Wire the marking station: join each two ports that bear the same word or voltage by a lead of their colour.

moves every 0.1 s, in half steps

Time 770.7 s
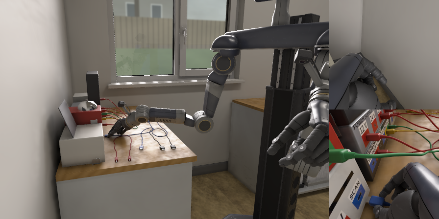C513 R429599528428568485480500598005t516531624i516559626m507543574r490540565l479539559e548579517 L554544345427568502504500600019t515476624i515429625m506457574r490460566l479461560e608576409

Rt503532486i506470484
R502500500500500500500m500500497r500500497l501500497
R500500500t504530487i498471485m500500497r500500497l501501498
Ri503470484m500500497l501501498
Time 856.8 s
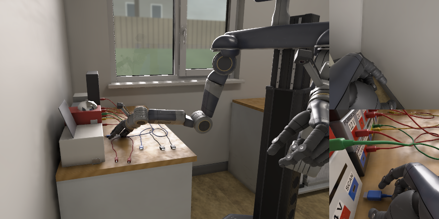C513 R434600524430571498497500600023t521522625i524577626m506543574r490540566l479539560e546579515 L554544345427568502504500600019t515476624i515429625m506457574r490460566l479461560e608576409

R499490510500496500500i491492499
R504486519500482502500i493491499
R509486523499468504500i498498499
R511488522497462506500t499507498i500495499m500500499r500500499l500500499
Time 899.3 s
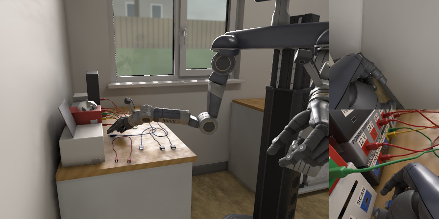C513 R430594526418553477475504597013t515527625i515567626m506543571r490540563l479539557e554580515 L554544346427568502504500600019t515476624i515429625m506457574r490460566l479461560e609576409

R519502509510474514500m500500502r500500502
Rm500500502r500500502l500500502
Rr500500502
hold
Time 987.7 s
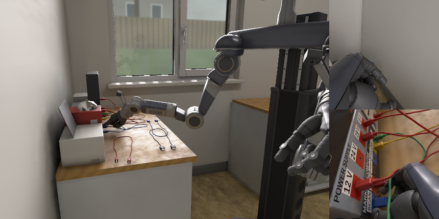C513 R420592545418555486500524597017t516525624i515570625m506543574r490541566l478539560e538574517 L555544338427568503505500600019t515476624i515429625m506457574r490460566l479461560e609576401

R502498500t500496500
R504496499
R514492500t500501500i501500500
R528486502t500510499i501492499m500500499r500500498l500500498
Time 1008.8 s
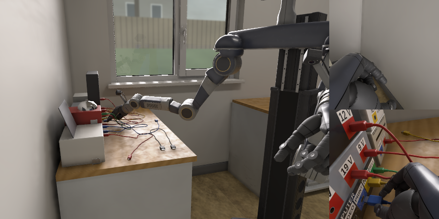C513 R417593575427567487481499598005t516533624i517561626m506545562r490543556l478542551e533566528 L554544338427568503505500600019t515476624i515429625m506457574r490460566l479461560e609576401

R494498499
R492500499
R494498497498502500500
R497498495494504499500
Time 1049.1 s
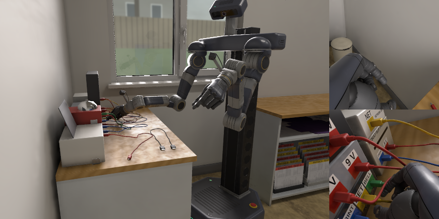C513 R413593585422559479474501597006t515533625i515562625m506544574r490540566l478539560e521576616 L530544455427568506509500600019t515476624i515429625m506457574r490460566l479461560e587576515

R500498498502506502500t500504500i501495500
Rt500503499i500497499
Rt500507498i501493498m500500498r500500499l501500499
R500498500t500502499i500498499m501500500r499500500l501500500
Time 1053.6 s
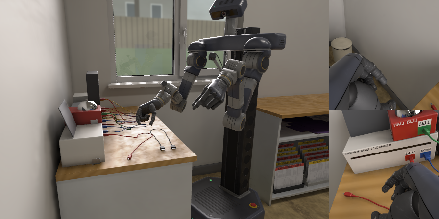C513 R481577501499567426400501502024t515520625i515574625m506543574r490540566l478539559e524577608 L530544454427568507509500600019t515476624i515429625m506457574r490460566l479461560e587576515

R604548464502462502500
R579550468502472500500
R552548475500480500500
R526540485
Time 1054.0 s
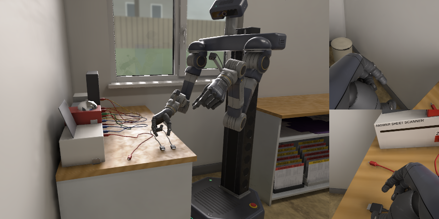C513 R499588494515568428402500479024t515520625i515574625m506543574r490540566l478539559e530579610 L530544454427568506509500600019t515476624i515429625m506457574r490460566l479461560e587576515

R511528493500496500500
R504514499
hold
hold
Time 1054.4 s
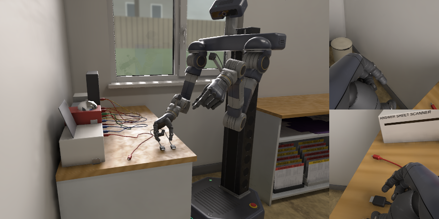C513 R500592493517568429403500478024t515520625i515574625m506543574r490540566l478539559e531579610 L530544455427568506509500600019t515476624i515429625m506457574r490460566l479461560e587576515

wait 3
R499496504
hold
hold
R500500502
hold
R500500500t500504500i500496500
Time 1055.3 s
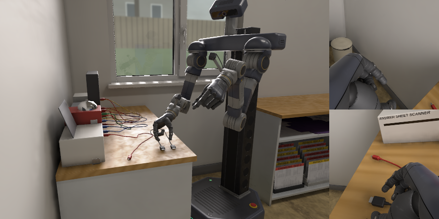C513 R500591493517568429403500478024t515520625i515574625m506543574r490540566l478539559e531579610 L530544455427568506509500600019t515476624i515429625m506457574r490460566l479461560e587576515

R495508495t500505500
R489516492t500505500i500496500
R487524492500498500500t500505500i500495500
R489526492t500505500
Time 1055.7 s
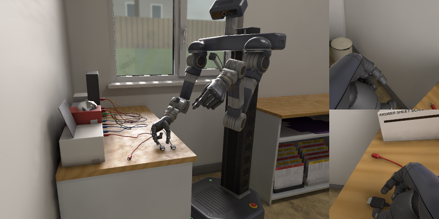C513 R498596491517568429403501477015t515526625i515568625m506543574r490540566l478539559e530579610 L530544454427568506509500600019t515476624i515429625m506457574r490460566l479461560e587576515

R492526497500500502500t500505500i500495500
R498522500t500505500i500495500
Rt500505500i500495500
Rt499505500i500495500
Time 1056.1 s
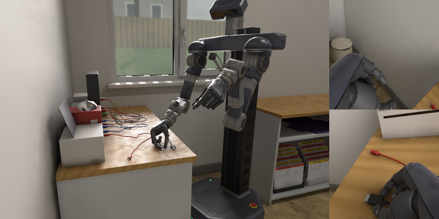C513 R497599490517568429403500477008t516531625i515564626m506543574r490540566l478539559e530579609 L530544455427568506509500600019t515476624i515429625m506457574r490460566l479461560e587576515

Rt500506498i501494498
Rt501518494i503483494m500500497r500500497l501500498
Rt501525490i504476490
Rt500517494i502485495m500500497r500500497l501501497
Rt500514495i502487496m500500497r500500497
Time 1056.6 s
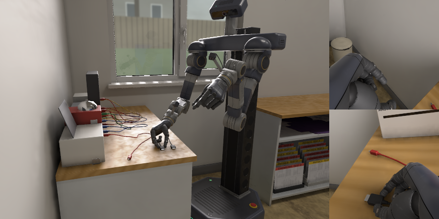C513 R497599490517568429403500477006t516533624i515563625m506543571r490540564l479540557e530579609 L530544454427568507509500600019t515476624i515429625m506457574r490460566l479461560e587576515

R499490504m500500497r500500497l500500498
R497478510500502500500m500500497r500500497l500500498e492498503
R491464523500510500500
R485456538500518500500m500500497r500500497l500501498
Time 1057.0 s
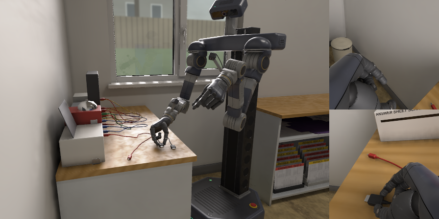C513 R496595493514568428402500480006t516532624i515563625m507544568r490540560l479540555e530579610 L530544454427568507509500600019t515476624i515429625m506457574r490460566l479461560e587576515

R474456559500532500500
R466460574500542500500t501515495i502485495m500500497r500501497l500501498
R461462579500548500500t502518494i503482494m500500497l500501498
R459464581500548500500t502522492i504479492
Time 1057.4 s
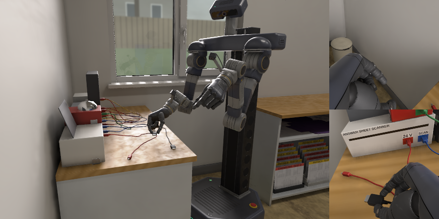C513 R488586507493568427400500509006t516532624i515563625m507544565r491541557l478541552e537581613 L530544455427568507509500600019t515476624i515429625m506457574r490460566l479461560e587576515

R459468581500548500500t502525490i504476490m500501498r499501499l500501498
R456474583500548500500t503527489i505473488
R454482585500548500500t504530487i506471486m500501499r499502499
R452488588500548500500
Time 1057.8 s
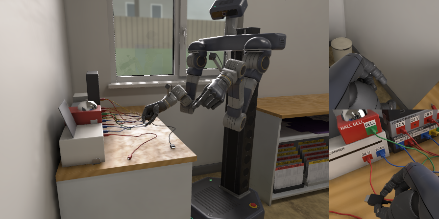C513 R477581526469568434410500543006t516533624i515562625m507545563r490542556l478542551e540582614 L530544455427568507509500600019t515476624i515429625m506457574r490460566l479461560e587576515

R450488588500548500500
R450490586502546500500t503530487e486496500
R448490586502546502500
R446492584500546502500
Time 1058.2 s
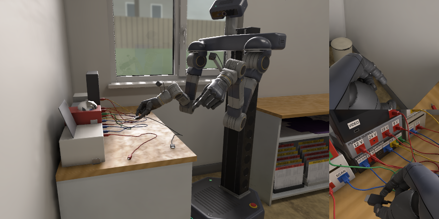C513 R465578545447568449430500572006t516533624i515562625m507545562r490543556l478542550e539581615 L530544455427568506509500600019t515476624i515429625m506457574r490460566l479461560e587576515

R443494579500544500500t502523491i504478491
R437496576500540500500t501515495i502486495m500501499r500501499
R433500576500540500500t501513496i502487496
R430502569500538500500r500501500
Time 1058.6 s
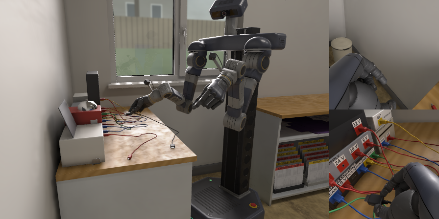C513 R451578563434568468456500590007t516532624i515563625m507546562r490543555l478542550e534580613 L530544455427568506509500600019t515476624i515429625m506457574r490460566l479461560e587576515

R419508546502532500500m500500501
R409516518502524500500
R409530498500516500500t501515495i503485495e431470476
R417542489500512500500t501518494i503482494
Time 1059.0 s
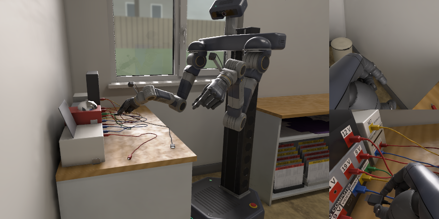C513 R431582569429568482474500597007t516532624i515563625m507546562r490543556l478542550e521575608 L530544455427568506509500600019t515476624i515429625m506457574r490460566l479461560e587576515

R437546487502508498500t502521492i504478492
R459544486502504498500t502524491i504476490
R479534489502502498500t503527489i505473488
R491520493504500499500t503530487i504470486
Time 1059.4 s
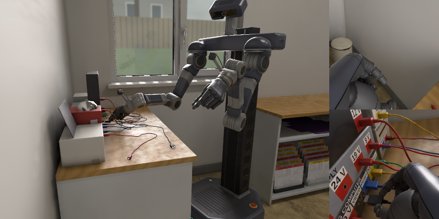C513 R421592566429569487479498598006t515533624i517562625m507546563r490543556l478542550e514571603 L530544455427568506509500600019t515476624i515429625m506457574r490460566l479461560e587576515

R499510496t504527489i504474488
R500502498t502519493i503481493m500500499
R502498500t502513496i502487496r500500499
hold
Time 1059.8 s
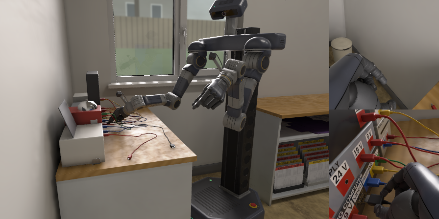C513 R420593566429570487479497598007t515532624i515563625m507546562r490543556l478542550e513570603 L530544455427568506509500600019t515476624i515429625m506457574r490460566l479461560e587576515

hold
R500496500m500500501
R500494500500498502500
hold
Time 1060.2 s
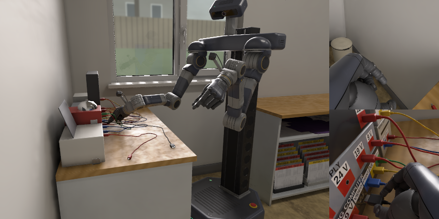C513 R420592566429569487479497598007t516532624i515563625m507545562r490543555l478542550e513570603 L530544455427568506509500600019t515476624i515429625m506457574r490460566l479461560e587576515

R502498500
hold
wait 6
R502498500502498500500
R500498500
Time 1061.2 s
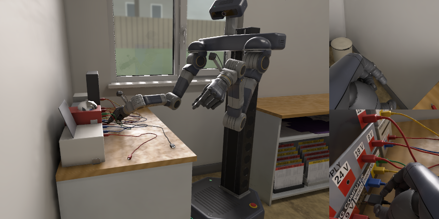C513 R420592565429569487478496597007t516532624i515563625m507545563r490543555l478542550e513570603 L530544455427568506509500600019t515476624i515429625m506457574r490460566l479461560e587576515

R496498499500498500500
R494498499
R494500499
R494500499
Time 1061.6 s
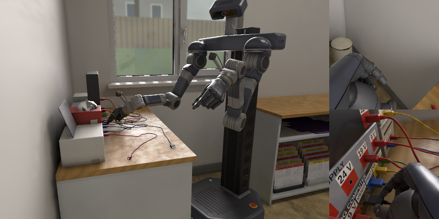C513 R419592565429569486477496597007t516532624i515563625m507545563r490543555l478542550e513570603 L530544455427568506509500600019t515476624i515429625m506457574r490460566l479461560e587576515

R494500499498502500500
R494498499496504497500
R494498499490506497500
R494498499484506498500t502516495i503483494r500500501
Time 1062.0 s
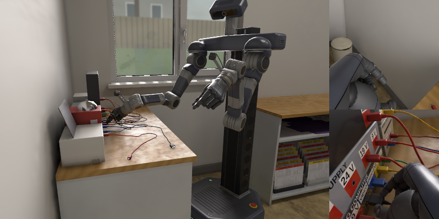C513 R418592564430570485479500598007t515532624i515563625m507545563r490543555l478542550e511569601 L530544455427568506509500600019t515476624i515429625m506457574r490460566l479461560e587576515

R494500499484504498500t503520493i503480492
R492498499490504499500t504523492i504477491
R492498499494502499500t505526490i505475489
Rt505529488i505472488
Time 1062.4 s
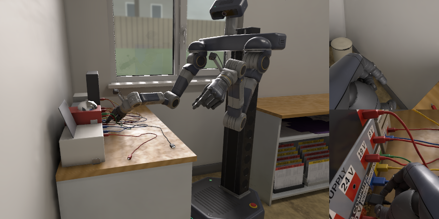C513 R417592564431570482482508598006t514533624i515562625m507545563r490543556l478542550e511568601 L530544455427568506509500600019t515476624i515429625m506457574r490460566l479461560e587576515

Rt506530487i506471487
hold
hold
hold
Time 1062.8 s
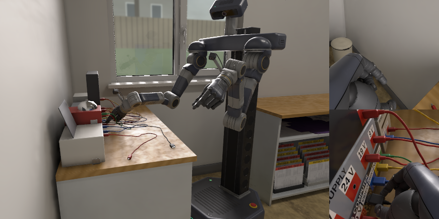C513 R417592564431570482482508598006t514533624i515562625m507546563r490543556l478542550e511568601 L530544455427568506509500600019t515476624i515429625m506457574r490460566l479461560e587576515

hold
R498500500
hold
R496500499498500502500t507533484i507468484
R494498499491504505500t507536482i507465482
R492498497484508512500
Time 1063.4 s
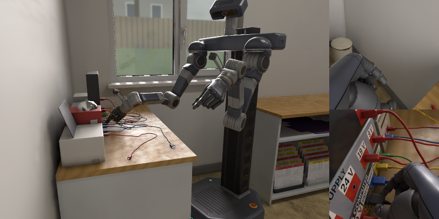C513 R417592564430568481484510598006t514533624i515562625m507546563r490543556l478542550e511568601 L530544455427568506509500600019t515476624i515429625m506457574r490460566l479461560e587576515

R489500494480510515500i507465481
R487500492481510518500t509536482
R484498488483510518500
R480496485486508516500t508537481i507463481
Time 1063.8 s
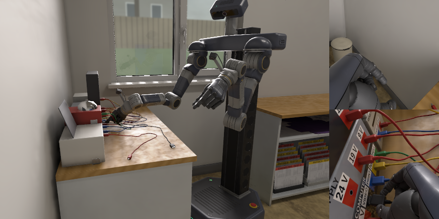C513 R416592564421558480491521597005t511534623i516563625m507546563r490543556l478542550e512569601 L530544455427568506509500600019t515476624i515429625m506457574r490460566l479461560e587576515

R478494487490506511500
R477494489
R479496491
R483496492
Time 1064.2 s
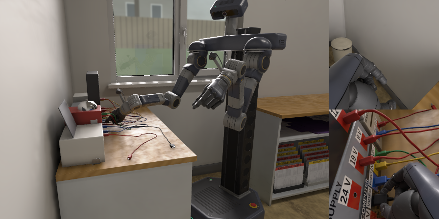C513 R414592563418554482494524597002t506540621i516567626m507546563r490543556l478542550e511568599 L530544455427568506509500600019t515476624i515429625m506457574r490460566l479461560e587576515

R487498494t512531485i507458479
R487498494
hold
hold
R492500501500498502500t513526488i507461482m500499501l501499501
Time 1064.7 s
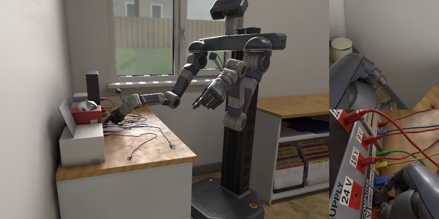C513 R414592563418554481494524597001t506540621i516567626m507546563r490543556l478542550e511568599 L530544455427568506509500600019t515476624i515429625m506457574r490460566l479461560e587576515

R499502508t511511496i503475491m500499505r500500503l500500503
R499502508t509493502i500494498m499498508r500496506l501498506
R499502506500500500500t509488503i500502500m499499506r500498505
R499500504t509488503r500498506l500498504
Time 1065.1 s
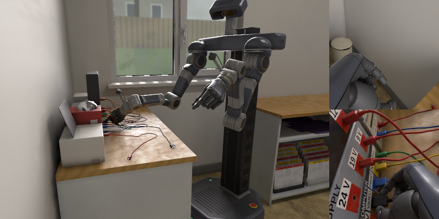C513 R414592564418554481494524597010t513529624i515566625m506543570r490541562l479540556e512569600 L529544454427568506509500600019t515476624i515429625m506457574r490460566l479461560e587576515

Rt507491501i500504500m500500502r500500504l500499503
Rt502497500m500500502r500499503l500499504
Rt499501500m500500502r500500502l501500504
Rm500500502l501500504
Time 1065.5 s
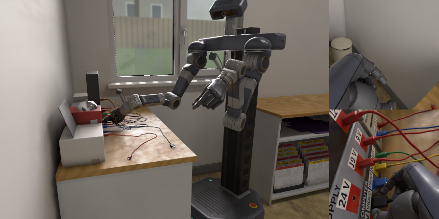C513 R414592564418554481494524597016t516525624i515568625m506543572r490540566l479539560e512569600 L530544455427568506509500600019t515476624i515429625m506457574r490460566l479461560e587576515

Rm500500502
R502500502i499501501m500500502
R501500504
Rl500499500
hold
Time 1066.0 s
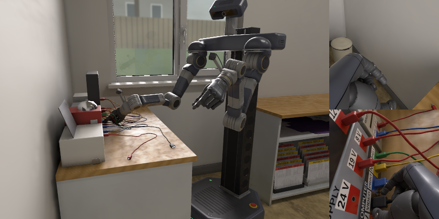C513 R414592565418554481494524597015t515526625i515568626m506543574r490540566l479538562e513569601 L530544455427568506509500600019t515476624i515429625m506457574r490460566l479461560e587576515

Rl500499499
hold
Rt500497500i500505500
R504500503l500500499
Ri500506500
Rl500501499
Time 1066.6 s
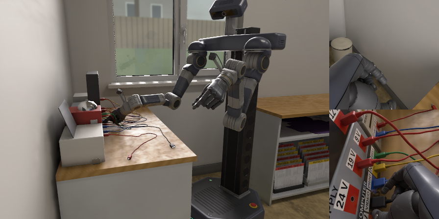C513 R415592565418554481494524597019t515523625i515570625m506543574r490540566l479538561e513570601 L530544455427568506509500600019t515476624i515429625m506457574r490460566l479461560e587576515

R507492505t500499500l500501499
R515484508i500505500l500501499
R525468507500498500500
R540448503502496500500i499503500
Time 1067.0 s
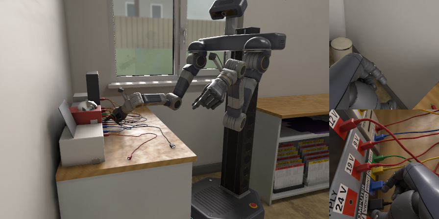C513 R418589566418554481493524597021t515522625i515574625m506543574r490540566l479539560e515571602 L530544455427568507509500600019t515476624i515429625m506457574r490460566l479461560e587576515

R546426488502490500500i500499500e505504509
R539406463502482500500i500497500
R534396446504476499500
R531394438506474499500
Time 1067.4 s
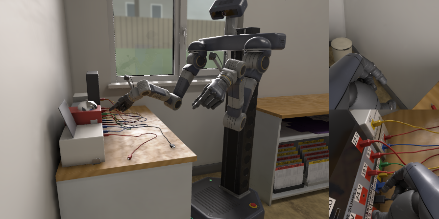C513 R427570559421555472481522596021t515522625i515573625m506543574r490540566l479539559e514570602 L530544455427568506509500600019t515476624i515429625m506457574r490460566l479461560e587576515

R531396438506472499500
R533400434506470499500
R539424423506466499500e472470470
R545462405508458501500e487482476
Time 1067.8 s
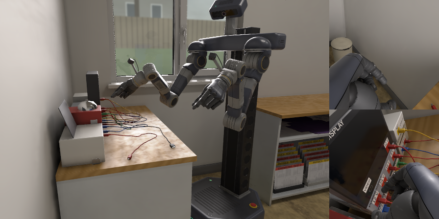C513 R434550543430558458460517590021t515522625i515572625m506543574r490540566l479539559e508564594 L530544455427568506509500600019t515476624i515429625m506457574r490460566l479461560e587576515

R551490394510454501500e501492480
R553498390508452501500e503492478
R553498392508452503500
R551498392510452503500
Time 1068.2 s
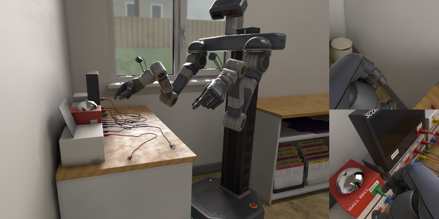C513 R446549518448561440431511571021t515522625i515572625m506543574r490540566l479539559e508562589 L530544455427568506509500600019t515476624i515429625m506457574r490460566l479461560e587576515

R551498390510452501500
R551498390508452501500e494478469
R548518400508456503500e499486480
R540554415506462503500e509502491
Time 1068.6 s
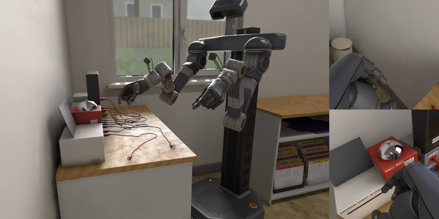C513 R458550494470565430410505544021t515522625i515572625m506543574r490540566l479539559e508558583 L530544454427568506509500600019t515476624i515429625m506457574r490460566l479461560e587576515

R534584428504468503500e516514502
R531600438504472503500
R528604441504474503500
R528606443503474505500
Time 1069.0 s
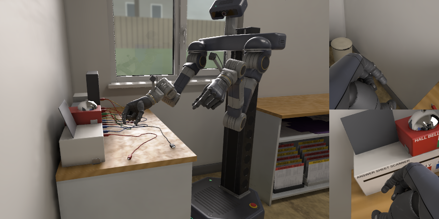C513 R465571478484567428403502523021t515522625i515572625m506543574r490540566l479539559e512561583 L530544455427568506509500600019t515476624i515429625m506457574r490460566l479461560e587576515

R523598451501478504500
R515584466500486502500
R507562479500492500500
R501542490
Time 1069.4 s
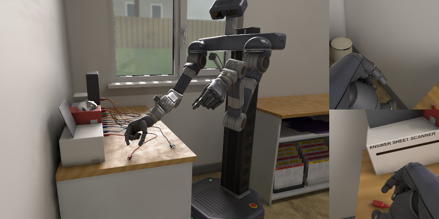C513 R469589469492568427401500510021t515522625i515572625m506543574r490540566l479539559e515562581 L530544454427568506509500600019t515476624i515429625m506457574r490460566l479461560e587576515

R498522498
hold
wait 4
R500498502
hold
